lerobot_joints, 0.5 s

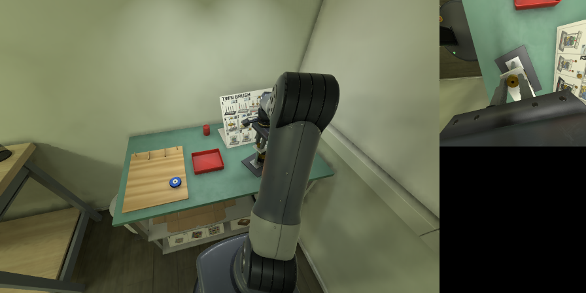R joints 25 35 80 0 65 -125, 492 -202 992, -1 0 -100, 98 17 -1, 25. Torso joints 516. Base. Head -16 46. Camera 18 131 1543, 67 -19 -72, -28 -96 0
{"j1.pos": 25.0, "j2.pos": 35.3, "j3.pos": 79.8, "j4.pos": -0.1, "j5.pos": 65.2, "j6.pos": -124.9, "grip.pos": 23, "t1.pos": 516.5, "forward.pos": 0.0, "left.pos": 0.0, "turn_left.pos": 0.0, "pan.pos": -16.0, "tilt.pos": 46.0}

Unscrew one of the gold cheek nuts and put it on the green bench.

{"j1.pos": 25.2, "j2.pos": 34.9, "j3.pos": 80.1, "j4.pos": 0.1, "j5.pos": 65.0, "j6.pos": -154.3, "grip.pos": 14, "t1.pos": 516.5, "forward.pos": 0.0, "left.pos": -0.1, "turn_left.pos": 0.0, "pan.pos": -16.1, "tilt.pos": 45.9}
